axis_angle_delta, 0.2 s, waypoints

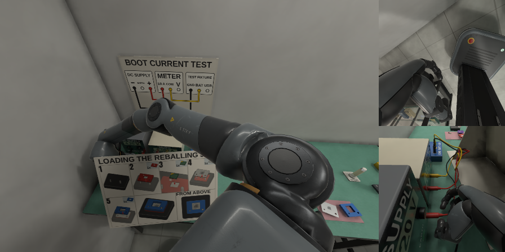R 569 -143 802, 42 -35 -84, -88 -38 -28, 11, tips 17 27 108, 26 66 109, 6 44 77, -13 40 67. L 102 225 724, -66 -65 -39, 0 -52 85, 29, tips 17 -15 108, 27 -77 109, 6 -44 75, -13 -40 67. Base. Head -43 45. Camera 110 -55 1447, 52 -49 -70, -68 -73 0

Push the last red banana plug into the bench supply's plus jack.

right position: -0.3 0.1 0.6; gripper: 1.2; thumb: 0.0 0.0 0.0; index: 0.0 0.0 0.0; middle: 0.0 0.0 0.1; ring: 0.0 0.0 0.0
left position: 0.0 0.0 0.0; gripper: 2.9; thumb: 0.0 0.0 0.0; index: 0.0 0.0 0.0; middle: 0.0 0.0 0.0; ring: 0.0 0.0 0.0
base: 0.0 0.0 0.0
head: 0.1 0.0
